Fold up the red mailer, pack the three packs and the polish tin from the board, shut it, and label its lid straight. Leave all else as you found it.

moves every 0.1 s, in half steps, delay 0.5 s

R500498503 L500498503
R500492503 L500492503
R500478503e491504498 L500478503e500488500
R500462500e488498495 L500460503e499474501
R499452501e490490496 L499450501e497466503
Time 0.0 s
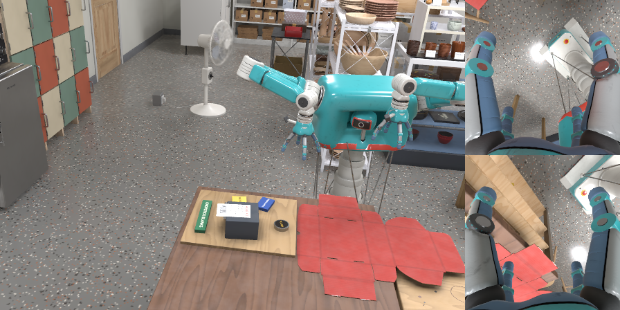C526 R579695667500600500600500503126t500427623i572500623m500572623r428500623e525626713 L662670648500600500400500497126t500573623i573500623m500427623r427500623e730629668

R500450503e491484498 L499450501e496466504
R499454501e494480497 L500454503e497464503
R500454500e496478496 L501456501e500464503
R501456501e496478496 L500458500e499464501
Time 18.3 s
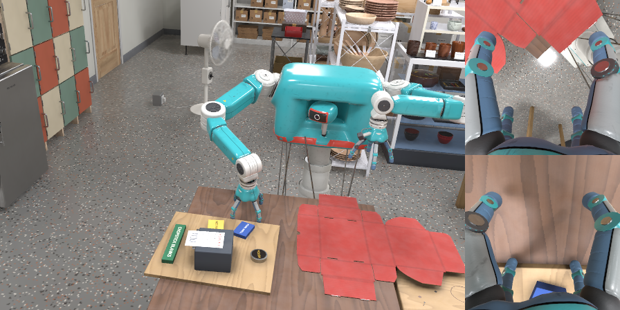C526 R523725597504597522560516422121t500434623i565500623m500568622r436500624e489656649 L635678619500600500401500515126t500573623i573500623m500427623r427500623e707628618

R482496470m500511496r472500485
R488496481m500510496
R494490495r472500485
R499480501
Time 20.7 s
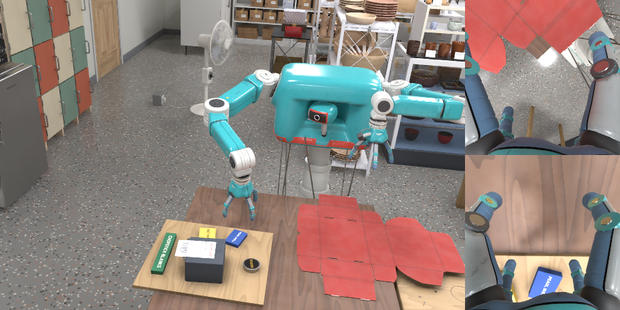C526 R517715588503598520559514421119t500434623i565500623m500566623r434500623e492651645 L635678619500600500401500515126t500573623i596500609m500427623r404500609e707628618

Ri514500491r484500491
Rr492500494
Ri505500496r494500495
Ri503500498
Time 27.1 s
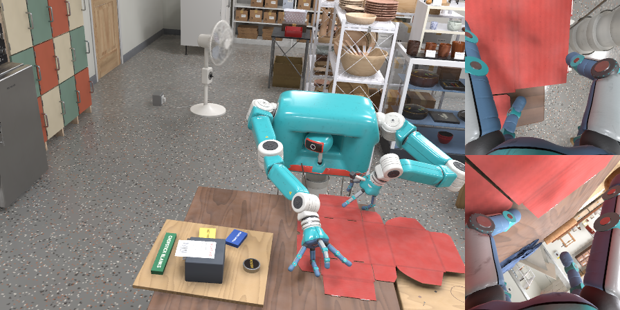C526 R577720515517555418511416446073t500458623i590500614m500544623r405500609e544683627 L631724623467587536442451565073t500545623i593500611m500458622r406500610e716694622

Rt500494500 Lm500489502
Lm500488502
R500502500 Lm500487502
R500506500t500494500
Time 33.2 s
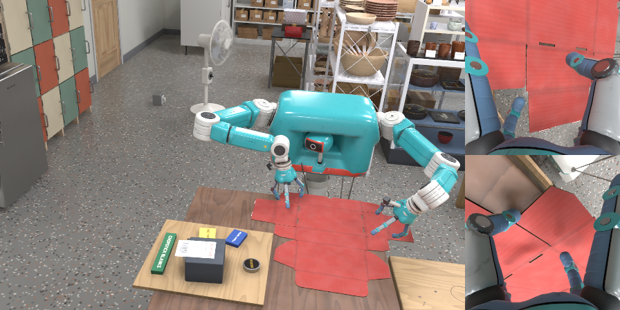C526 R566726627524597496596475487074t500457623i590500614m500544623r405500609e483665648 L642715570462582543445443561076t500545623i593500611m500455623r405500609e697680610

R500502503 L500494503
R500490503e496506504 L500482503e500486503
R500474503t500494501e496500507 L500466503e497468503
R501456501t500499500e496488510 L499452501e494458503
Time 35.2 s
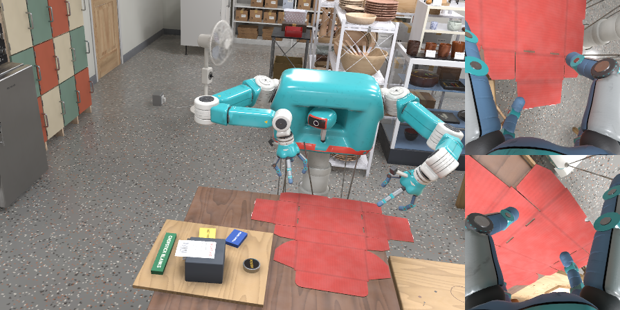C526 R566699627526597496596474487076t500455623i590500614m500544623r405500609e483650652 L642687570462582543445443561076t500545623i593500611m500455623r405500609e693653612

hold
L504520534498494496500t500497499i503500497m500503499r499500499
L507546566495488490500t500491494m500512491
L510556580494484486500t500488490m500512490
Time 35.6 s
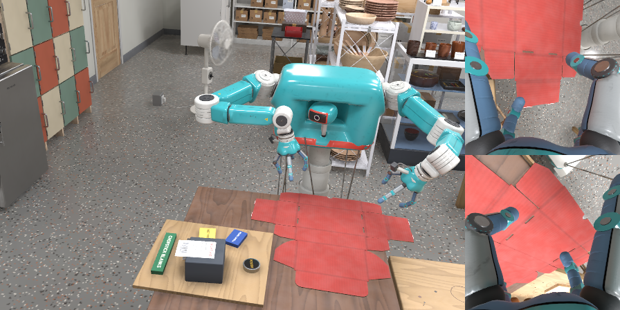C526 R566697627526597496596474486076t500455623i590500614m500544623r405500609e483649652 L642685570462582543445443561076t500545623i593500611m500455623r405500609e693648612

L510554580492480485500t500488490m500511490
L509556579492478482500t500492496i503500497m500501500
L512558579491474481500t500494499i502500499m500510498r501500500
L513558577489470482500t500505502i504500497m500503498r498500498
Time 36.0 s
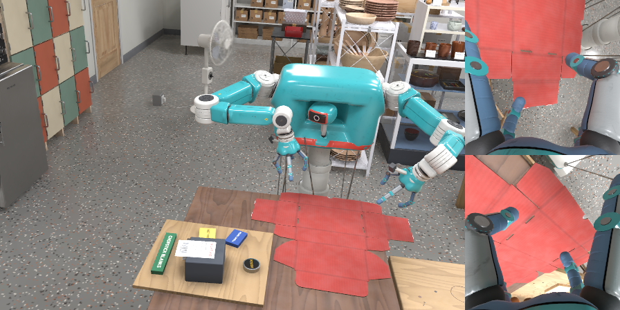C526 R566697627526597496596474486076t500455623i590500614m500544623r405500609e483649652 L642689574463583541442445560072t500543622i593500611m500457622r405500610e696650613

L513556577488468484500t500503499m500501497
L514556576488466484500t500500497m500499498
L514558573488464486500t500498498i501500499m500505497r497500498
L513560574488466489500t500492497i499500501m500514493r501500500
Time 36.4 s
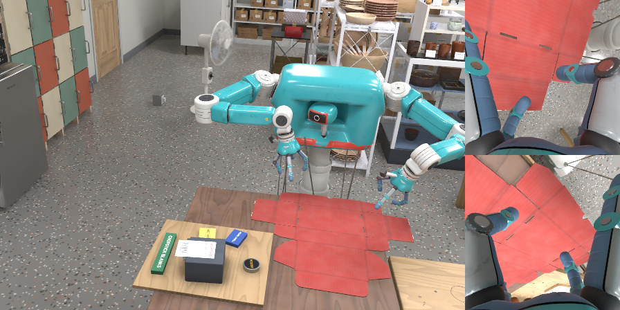C526 R566697627526597496596474486076t500455623i590500614m500544623r405500609e483649652 L645702591469590530426457552047t500529613i593500612m500469614r405500610e714657622

R500502503t500503499i506500495m500497498r499500499 L511558570490468491500t500501500i501500499m500501500r498500498
R498534509501502501500t500509494m500488490 L508544545494478495500t500499500i502500498m500495503
R494572516502504504500t500512490m500487488 L501528517t500501501
R491590519502504504500t500513490m500489491 L499514501
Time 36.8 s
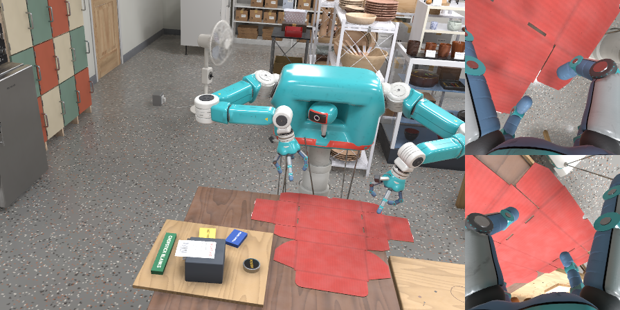C526 R566697627526597496596474486076t500455623i590500614m500544623r405500609e483649652 L648716607476596514410472535044t500530612i595500610m500472611r406500611e725660631

R491592519500504503500t500508496m500499500
R491592519500504503500t500507499i499500501m500491498r501500500 L501498501499500499500m500499500
R492588520502504504500t500496503i500500499m500498499r499500499
R495562514500502503500t500497499m500499498r498500498 L500504500
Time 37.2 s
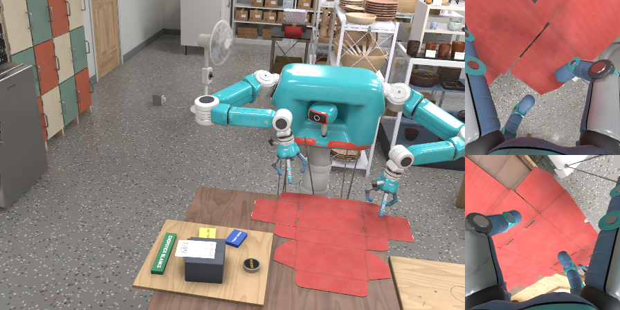C526 R565702628525597496596475485061t500462619i595500610m500536618r405500610e483651653 L650727619479598504404479518039t500528611i595500610m500475610r404500609e730666637

R499532504t500500497 L500512500
R507512501t500503497i502500499m500493496r498500498 L494510503
R514502499t500508497i499500500m500485492r501500500 L486502503
R514498497t500499501i503500497m500501500r497500497 L486498503
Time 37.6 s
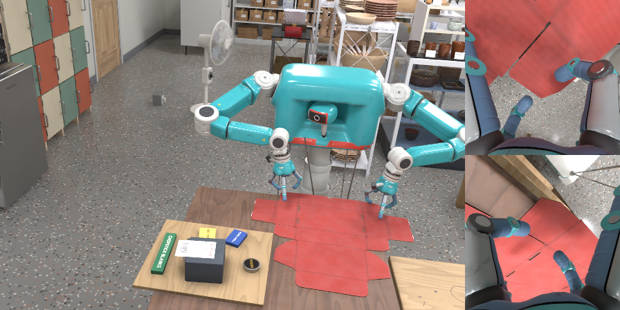C526 R563724632522598497596478482041t500473613i596500609m500527612r407500611e483662656 L650729619480598503404479518041t500527612i595500610m500473611r404500608e729667638

R511496497t500499501m500507503r497500497 L490496502
R510492498t500500501 L493492502
R506490500 L494490503m500505499
R504488501t500503500 L497488503
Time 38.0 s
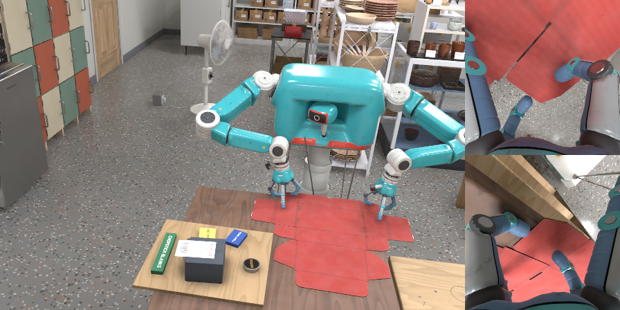C526 R564731633521598496596479482038t500472610i594500611m500524609r407500612e484668658 L649731619480598503404479518041t500527612i595500610m500473611r404500608e729668638

R503484500t500504499 L497486503m500507498
R506482500t500505499 L496484502m500508498
R506480500t500506498 L494482503m500508497
R513472498 L489476503m500509497
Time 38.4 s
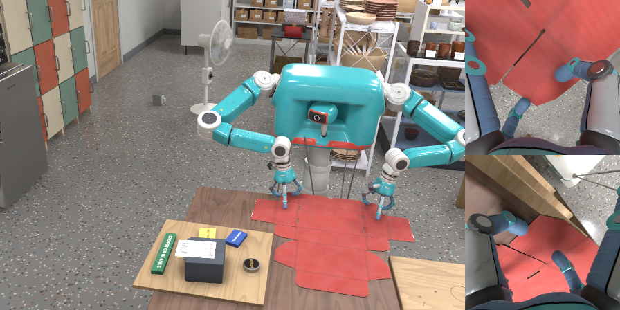C526 R565730633520598496596479481044t500469612i596500609m500527611r408500613e485668656 L648730619480598503404480518046t500527612i595500610m500468612r404500608e727669637

R518464498t500507497 L482468505m500510497
R525462496t500508497 L475462507m500511496
R531462496t500510496 L472464507m500513496
R535464494t500512496 L468468508m500514496
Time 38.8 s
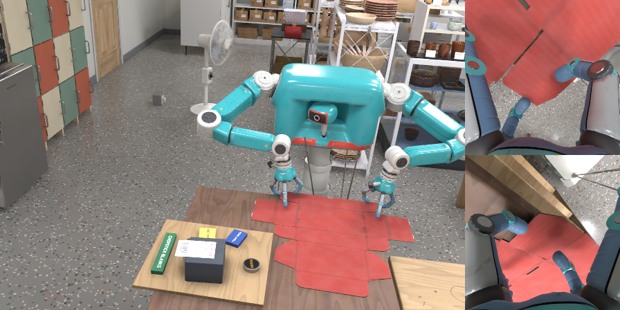C526 R565728633520598496596479481046t500469613i596500608m500528611r409500613e485667656 L648728619480598503404480518046t500527612i595500610m500468612r404500608e727668636

R534472496t500513496 L471474508m500514496
R500484500t500512497 L504486501
R462496509 L544498494m500509499
R461498510t500500501 L541496494m500504501
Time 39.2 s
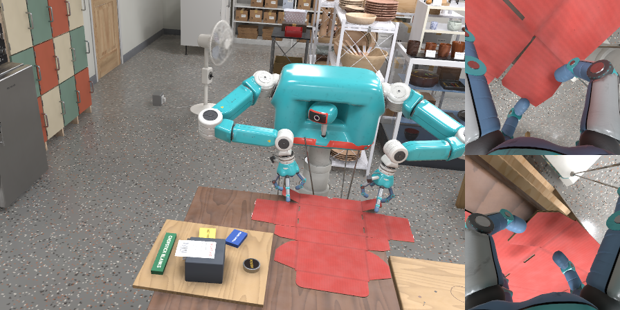C526 R568721632520598497596480481048t500467613i596500608m500528611r409500613e487664653 L645721620481598503404481518047t500527612i595500610m500467612r404500608e726666634

R482496508t500494502 L516494501m500495503
Rt500493502 L503498500m500492503
Rt500495502 Lm500492502
hold
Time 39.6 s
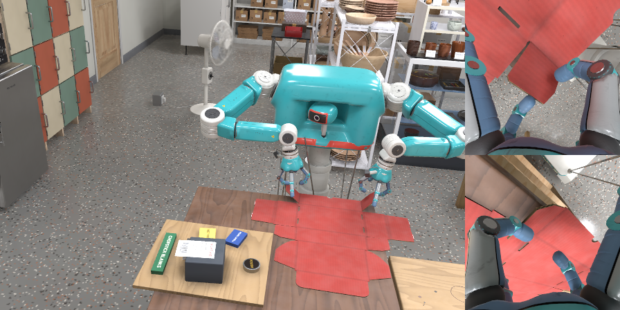C526 R569717631520598497596479481036t500479608i596500608m500528611r409500613e489662651 L644717620480598503404480518035t500527612i595500610m500479608r404500608e724664631

R499500501 L501500501
R487528502 L514530499
R476562505 L525562496
R490562505 L508560500
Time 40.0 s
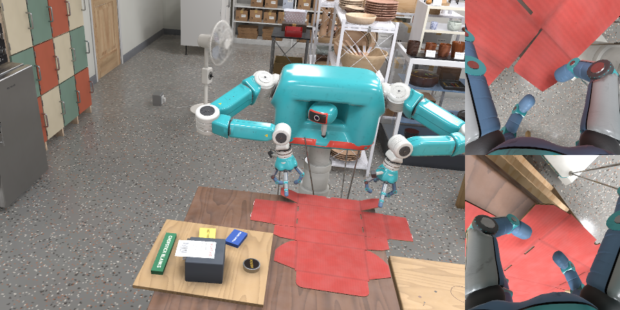C526 R565716633521598496596479482041t500474610i596500608m500528611r409500613e484661655 L648717619480598503404479518038t500527612i595500610m500476610r404500608e729662635

R517542499 L482542505
R534520496 L466522507
R538504494 L463504507500500500500e472514480
R532482494 L469480507
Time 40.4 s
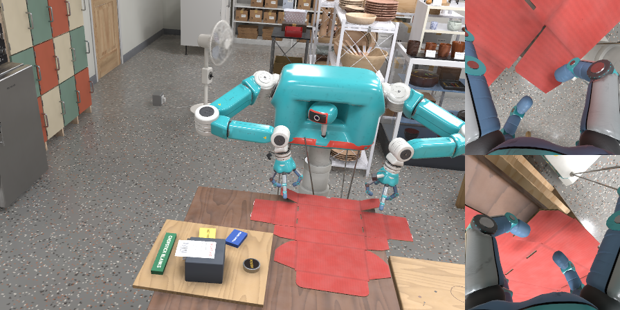C526 R563721633521598497596479482042t500473611i596500608m500528611r409500613e483662656 L650722619480598504404479518041t500527612i595500610m500473611r404500608e729663636

R522464496 L478464507
R528452496500500497500e516478477 L472454507502500504500
R541450494498500493500e522480474 L461450510502500507500
R551458489497500489500 L449456511502500513500
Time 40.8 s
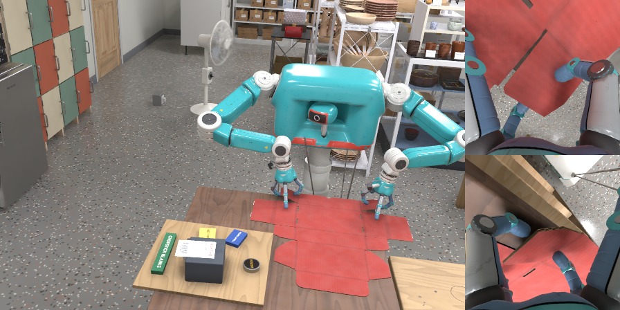C526 R567730632521598497596479482042t500473611i596500608m500528611r409500613e486669656 L646730619480598504404479518041t500527612i595500610m500473611r404500608e727670637

R555470491496500483500 L442468512504500517500
R558484491496500480500 L445484512502500518500
R553498492496500480500 L448500512502500518500
R544510494495500482500t500504498 L457512512504500520500m500505499
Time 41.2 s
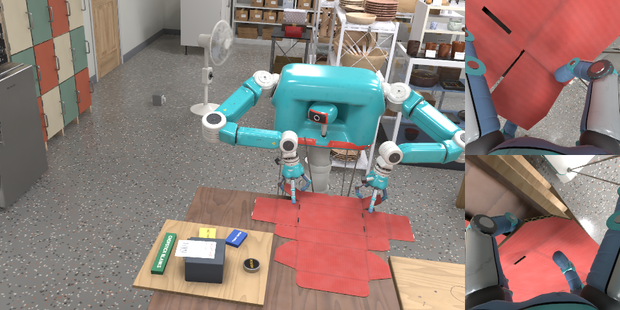C526 R573722631522597496596477482042t500472611i596500608m500528611r409500613e490667651 L639723621478597504404477518042t500527612i595500610m500472611r404500608e723669632

R532518494496500483500t500503499 L468518508505500518500m500505499
R524522498496500483500 L476520505504500517500
R518522498497500486500 L483522504501500514500m500503499
R514522499498500490500 L486522503502500510500
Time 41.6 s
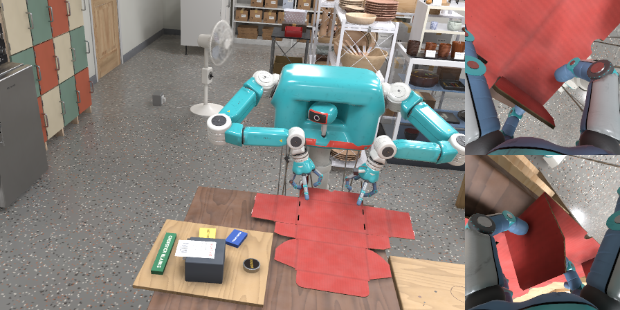C526 R585717629534594494592465482044t500470612i596500608m500528611r409500613e496667648 L628718623467594506408466518045t500527612i595500610m500469612r404500608e717671629

R511518500498500493500 L489518503502500507500m500501500
R506510500t500499500 L494510503
R500500503500500500500 L500498503500500500500m500500501
R487468505502500510500 L511468500498500490500m500499501
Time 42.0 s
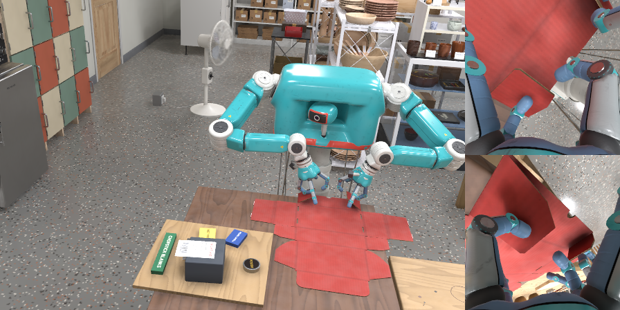C526 R592721627546589492587454483041t500474611i596500608m500528611r409500613e498674649 L620722624455589508413454516041t500527612i595500610m500473611r404500608e716677631

R473434505505500521500t500499501 L527434495495500479500
R455418508504500528500 L546418491493500472500m500498501
R439422507505500529500 L559422486495500471500m500498500
R435454473505500521500 L545450457498500479500
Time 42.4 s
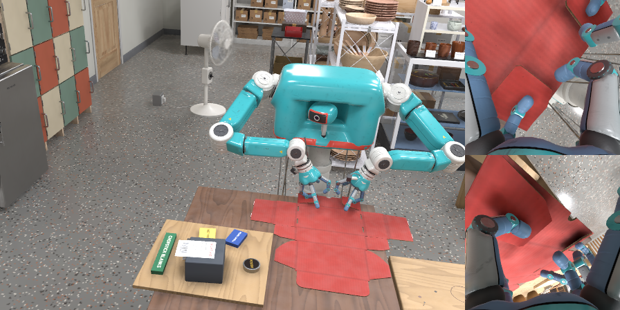C526 R594725627549587491585450484041t500473610i596500608m500528611r409500613e498678651 L618725625451587509415450516039t500527612i595500610m500475610r404500608e715680633

R439488430503498511500 L524480421500500489500
R442508409503496508500 L514500405500500494500
R444512405503496508500 L514506402500500494500
R445512406502498507500 L513508403500502494500
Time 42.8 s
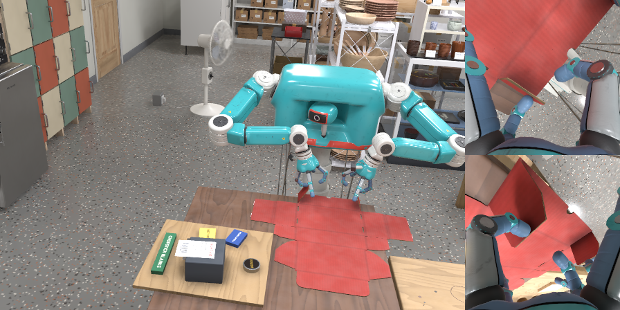C526 R587711628535594493592465483042t500472611i596500608m500528611r409500613e498667646 L626712623465594506408465518041t500527612i595500610m500473611r404500608e716671628

R445516406502498507500 L512510405500502494500
R445520406500500506500 L513514406500500494500
R447522407499502504500 L513518406498500496500
R447524407497504503500 L513522406498500496500
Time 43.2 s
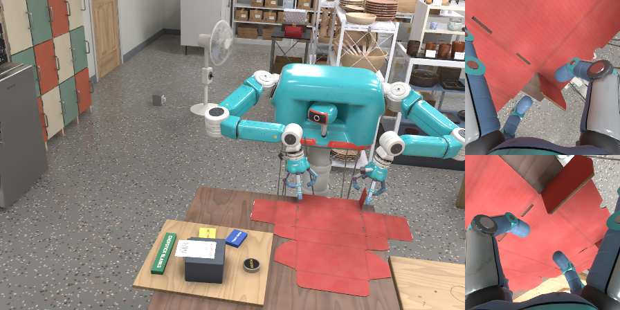C526 R573709613525597497595474483042t500472611i596500608m500528611r409500613e494659646 L632708606474596505405473518042t500527612i595500610m500472611r404500608e715663625

R450528413496504502500 L515524407497498497500
R467520445 L515526407496498499500
L513526412494500497500
L509516446
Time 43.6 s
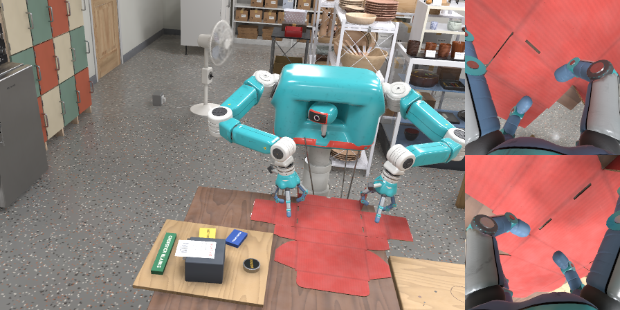C526 R561714592521598499596479483042t500472611i596500608m500528611r409500613e496658644 L635712584478597506404477518042t500527612i595500610m500472611r404500608e709661621

L503502481
hold
hold
R500536497 L503536506500496500500
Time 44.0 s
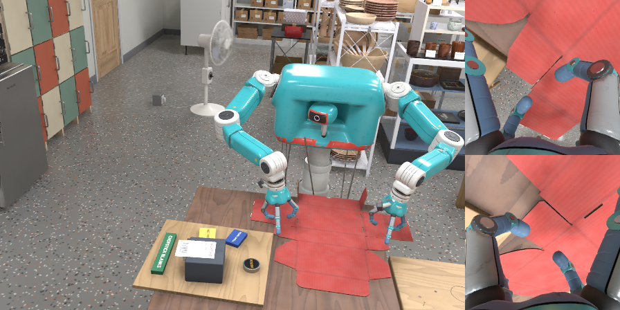C526 R552719577521598497596479482042t500472611i596500608m500528611r409500613e503660641 L638718564479598505404478518042t500527612i595500610m500472611r404500608e698662616

R501568493499498499500 L505568507500494500500
R501558496 L503560506
R501528499 L499528504
R510508501 L493508505
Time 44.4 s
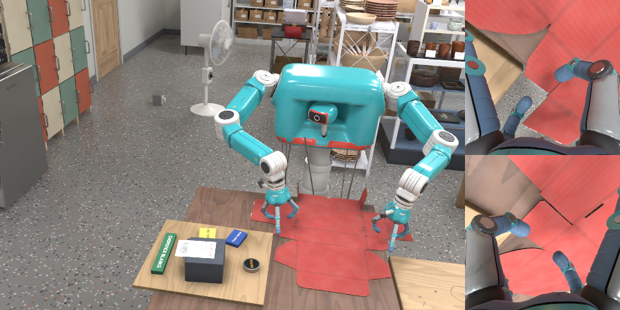C526 R552719577520598496596479482042t500472611i596500608m500528611r409500613e503660641 L639719559480598504404479519042t500527612i595500610m500472611r404500608e693661615

R516502501 L489500503
R514500499e510494493 L487498502
R511498500 L489496503
R510496501 L492492503
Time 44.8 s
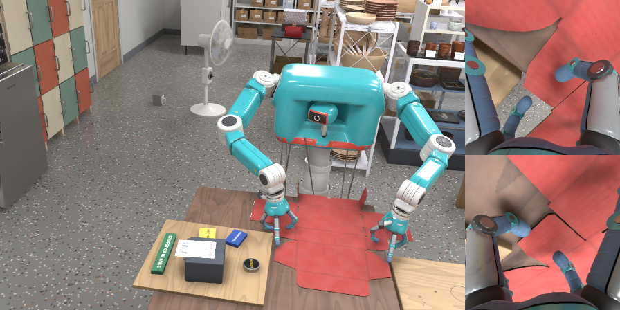C526 R552730576521598496596479483042t500472611i596500608m500528611r409500613e506665641 L639730559480598503404479516042t500527612i595500610m500472611r404500608e692666616

R507492501 L494488503m500504499
R506488503t500503500 L496486502m500506499
R506484503 L496484502m500507499
R504482501t500505499 L494484503m500508498
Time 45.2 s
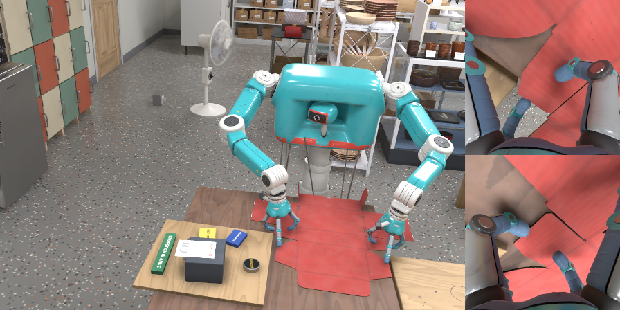C526 R554730575520598496596479483043t500471611i596500608m500528611r409500613e508665640 L638731560480598503403480516045t500527612i595500610m500469612r404500608e690667616

R507480501 L493482505
R514472499t500506498 L487474505m500508497
R521464498 L480466506m500509497
R528460496t500508496 L475462507m500510497
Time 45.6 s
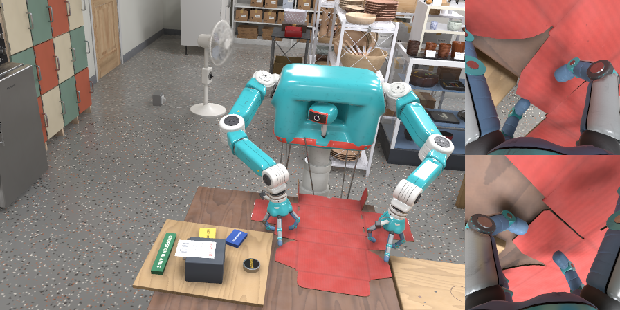C526 R555729575520598496596479483045t500469612i596500608m500528611r409500613e508664640 L637729560480598503403480516046t500527612i595500610m500468612r404500608e690666616

R534462499 L469462507m500511497
R538466497t500510496 L465468509m500512496
R535472497t500510496 L469476507m500512497
R499486504t500510498 L504488501m500511498
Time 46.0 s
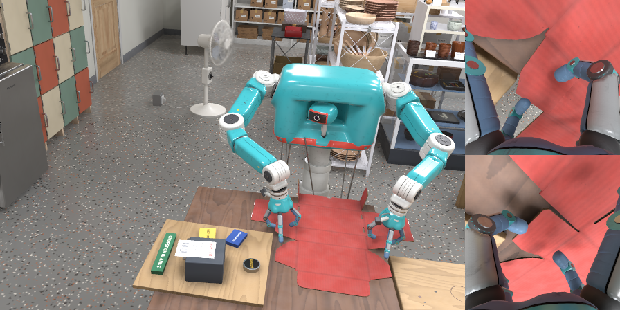C526 R555725575520598496596480483046t500468613i596500608m500528611r409500613e507663639 L636725560480598503403480516046t500527612i595500610m500468612r404500608e691665615

R458504510 L544504494m500508500
R444534511t500500501 L555534493m500504500
R462558511t500495502 L540558498m500496502
R493558505t500494502 L510558501m500493502
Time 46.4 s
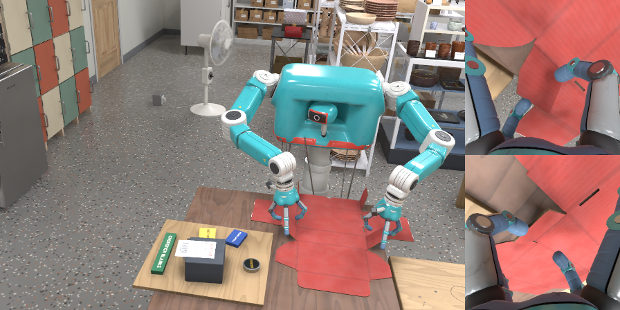C526 R560717574520598496596480483043t500471610i596500608m500528611r409500613e509659637 L632718561481598502403480516043t500527612i595500610m500471609r404500608e689661614

R520540496 L482540502m500493502
R534518496t500498501 L466518507
R538500497 L464502510
R531478496 L469480507
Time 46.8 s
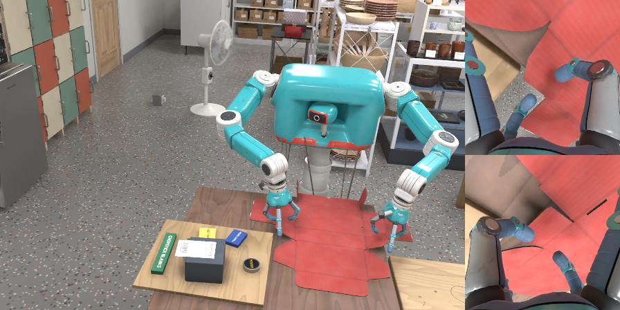C526 R552722576521598496596479483037t500478609i596500608m500528611r409500613e505660640 L639722560480598503403479516034t500527612i595500610m500480609r404500608e693662615

R520466496 L479466505
R511474500 L489472503500500500500
Re501490496
hold
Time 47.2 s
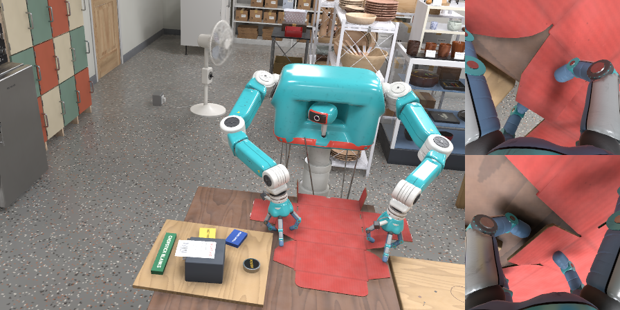C526 R557730575521598496596479483042t500473611i596500608m500528611r409500613e509665640 L635730560479598503404479516041t500527612i595500610m500473611r404500608e690667616

hold
R518474498500500497500 L482474505500500503500
R538454494500500492500 L462456509502500507500
R553456492497500486500 L447456511502500513500
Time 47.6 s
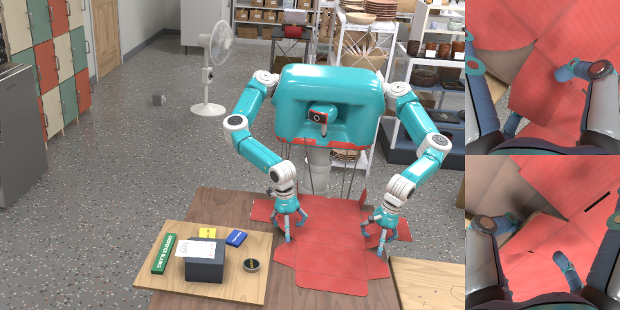C526 R560725574521598496596479483042t500472611i596500608m500528611r409500613e511663638 L631726561480598503403479516042t500527612i595500610m500472611r404500608e688665615

R558472493496500483500 L441470511504500517500
R556486492496500483500 L444486511504500520500
R551498492496500483500 L449500511502500518500
R542510495498500482500 L461512510502500518500
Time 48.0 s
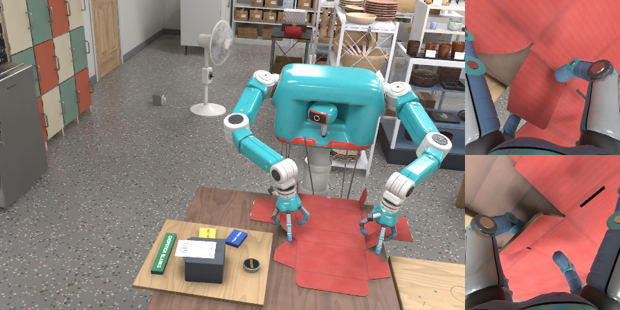C526 R563722574523597496596477483042t500472611i596500608m500528611r409500613e512662637 L628723561478598504404478516042t500527612i595500610m500472611r404500608e687664614

R532518497496500480500 L468518508502500518500m500502499
R524522498496500483500 L476522505504500517500
R518522498497500486500 L483522504503500514500m500502500
R514520499498500490500 L487520505502500510500
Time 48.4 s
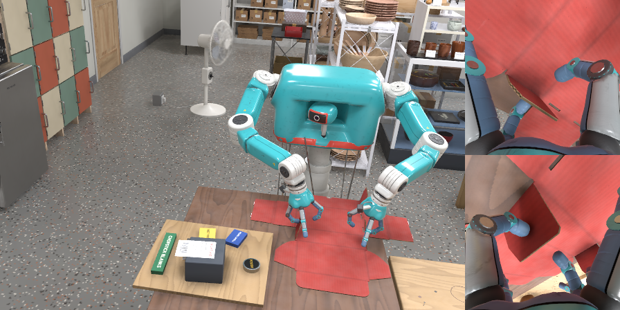C526 R575717572534594494592465484043t500472612i596500608m500528611r409500613e516661636 L616718563466594506407466515043t500527612i595500610m500471611r404500608e683663614

R510518501 L490516505500500506500
R504508501499500499500 L494508503
R499496501 L501496501499500499500
R486464503502500510500 L513464498497500489500m500499500
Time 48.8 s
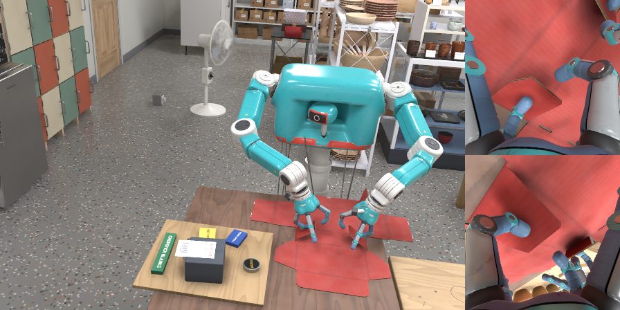C526 R582722571546588492587453484042t500472611i596500608m500528611r409500613e520667637 L609722564454589508413454514042t500527612i595500610m500472611r404500608e680668615

R471430505504500522500 L528430496496500478500
R454416509504500528500e474430484 L548416492496500472500m500499501e522448485
R438424517505500529500 L564424496496500472500m500499500
R432460535504500520500 L577454514496500480500
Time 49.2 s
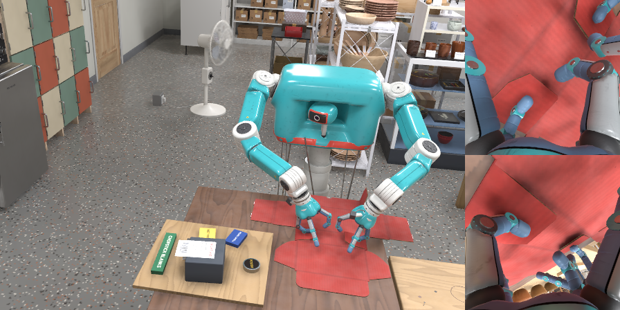C526 R584725570549587491585450485042t500473611i596500608m500528611r409500613e521670637 L608725565451587508414451514041t500527612i595500610m500474611r404500608e679671616

R433498558503498508500 L583486533500500492500
R432516568502496504500 L587506545501502496500
R433514566502496504500 L587512545
R433516566502496504500 L585516543503502497500
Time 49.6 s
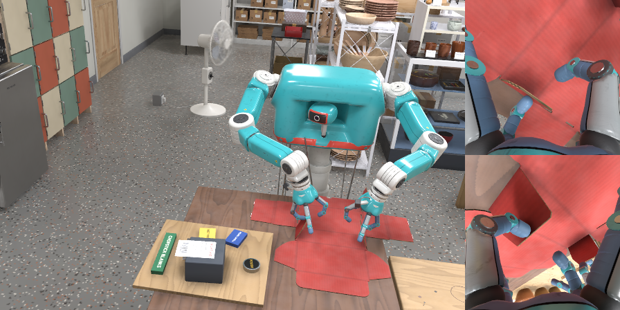C526 R576711572534594493592465484042t500473611i596500608m500528611r409500613e517660635 L616712564466594506407466515041t500527612i595500610m500473611r404500608e682663613

R433518566502498504500 L585520543501500496500
R432518565502500504500 L584522542498500496500
R433518566502502504500 L585522540498500496500
R435520565500504506500e443488556 L585524540498498493500
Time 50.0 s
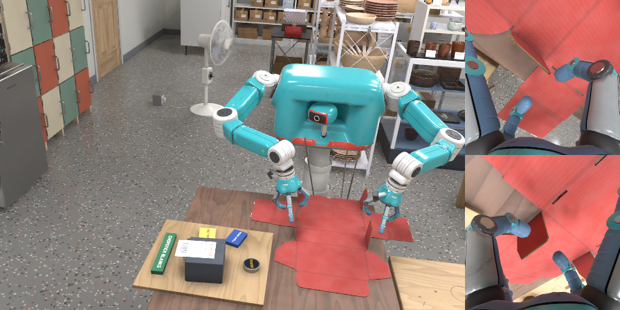C526 R561711584527596495595472485042t500473611i596500608m500528611r409500613e501657641 L634710570474596505405473517042t500527612i595500610m500472611r404500608e699660616

R440520559500504506500e450486554 L578524539497498494500
R463510537e472494534 L546514526
R488502513e492502512 L516504509
L503500500501500499500
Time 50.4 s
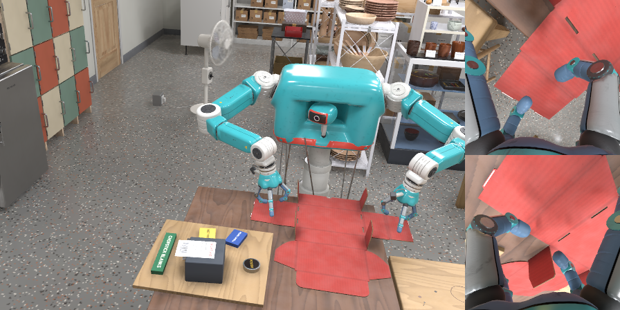C526 R545715598524597496596476485042t500473611i596500608m500528611r409500613e486659652 L653715580476597505404476517042t500527612i595500610m500472611r404500608e717661625

L500498500
hold
hold
hold
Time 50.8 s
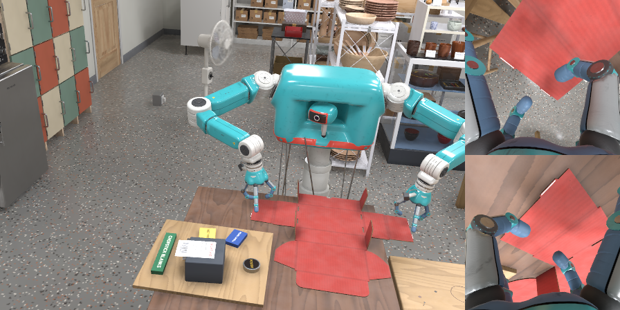C526 R535719608521598496596478483042t500473611i596500608m500528611r409500613e475657663 L666719586479598503404479516042t500527612i595500610m500472611r404500608e729660634

R537478493501500501500 L503492500500500506500
R574462484500500503500 L507488498499500510500
R591458481499500504500 L511494497500502511500
R591464481500500506500 L507498498502502513500
R591474481500500506500 L506500500502500513500
